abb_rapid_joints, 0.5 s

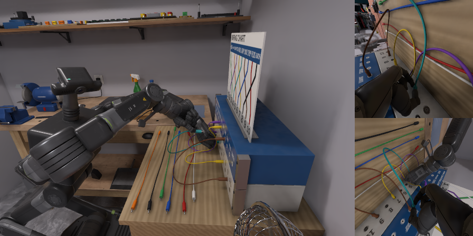R joints 138 30 -98 96 84 -60 -34, 621 -74 177, 77 -32 -56, 17 94 -31, 1, tips 16 35 106, 18 57 109, 6 45 63, -11 43 55, -22 42 50. L joints 120 30 -102 83 84 -40 -56, 712 79 37, 81 16 -56, 2 95 31, 1, tips 19 -34 107, 19 -56 108, 7 -45 63, -10 -43 56, -22 -42 51. Torso joints 135. Base. Camera 612 -694 513, -9 91 -41, 100 8 -4
T_ROB_R: MoveAbsJ [138.4,30.2,-98.0,95.5,83.9,-59.9,-33.9], vmax, fine, tool0;
T_ROB_R: g_MoveTo 1.1;
T_ROB_R: Set_thumb [16.3,34.8,106.3];
T_ROB_R: Set_index [18.4,56.6,109.0];
T_ROB_R: Set_middle [6.5,45.2,62.8];
T_ROB_R: Set_ring [-10.5,43.1,55.4];
T_ROB_R: Set_little [-21.9,41.7,50.3];
T_ROB_L: MoveAbsJ [120.1,29.7,-102.2,83.3,84.0,-40.1,-56.2], vmax, fine, tool0;
T_ROB_L: g_MoveTo 1.2;
T_ROB_L: Set_thumb [18.6,-34.4,106.8];
T_ROB_L: Set_index [18.7,-55.9,108.2];
T_ROB_L: Set_middle [6.6,-45.4,62.7];
T_ROB_L: Set_ring [-9.9,-43.3,55.7];
T_ROB_L: Set_little [-21.8,-42.1,50.8];
Set_torso [135.3];
Set_base [0.0,0.0,0.0];

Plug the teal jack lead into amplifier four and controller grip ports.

T_ROB_R: MoveAbsJ [138.5,30.3,-98.0,95.5,83.9,-60.0,-33.8], vmax, fine, tool0;
T_ROB_R: g_MoveTo 0.2;
T_ROB_R: Set_thumb [16.8,42.8,102.4];
T_ROB_R: Set_index [20.3,47.7,103.1];
T_ROB_R: Set_middle [6.5,45.2,62.9];
T_ROB_R: Set_ring [-10.8,43.3,55.3];
T_ROB_R: Set_little [-21.3,41.6,50.3];
T_ROB_L: MoveAbsJ [120.3,30.0,-102.2,83.8,83.4,-40.3,-55.5], vmax, fine, tool0;
T_ROB_L: g_MoveTo 0.0;
T_ROB_L: Set_thumb [20.5,-57.3,92.0];
T_ROB_L: Set_index [23.1,-35.9,93.5];
T_ROB_L: Set_middle [6.6,-45.4,62.8];
T_ROB_L: Set_ring [-10.0,-43.4,55.3];
Set_base [-0.1,0.0,0.0];
